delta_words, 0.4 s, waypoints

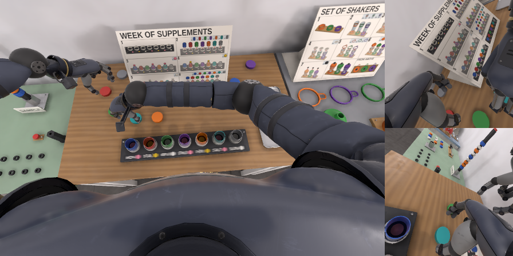R -257 589 274, 1 100 0, -95 0 30, 68, tips 15 5 125, 24 88 126, 6 89 125, -10 40 66, -22 39 60. L -345 522 382, 0 100 0, -57 0 -82, 58, tips 15 -10 124, 24 -83 126, 6 -83 125, -10 -40 66, -21 -39 60. Base. Head -6 69. Camera 674, 0 93 36, 100 0 0

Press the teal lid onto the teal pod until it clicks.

R right 1 down 37 away 32 cw 2 close 7t500505500i500496500m500496500r500500498l501500498 L right 0 close 1t500500500i500500500m500500500r500500500l501500499 B500500500 E500500
